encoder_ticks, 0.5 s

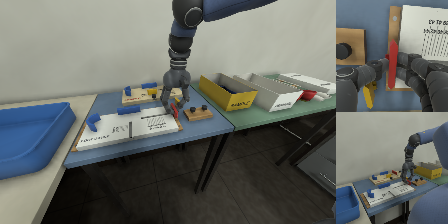R joints 143 32 -117 126 -63 39 85, 558 -90 45, -2 5 -100, -15 99 5, 6, tips 0 -14 175, 15 15 177, -15 14 177. Torso joints 303. Base. Camera 141 -14 334, 80 -9 -59, -11 -99 0
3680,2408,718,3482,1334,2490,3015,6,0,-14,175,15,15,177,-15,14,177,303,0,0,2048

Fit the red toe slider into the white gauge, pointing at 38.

3676,2401,725,3481,1336,2490,3026,0,0,5,166,15,-2,170,-15,-2,170,303,0,0,2048
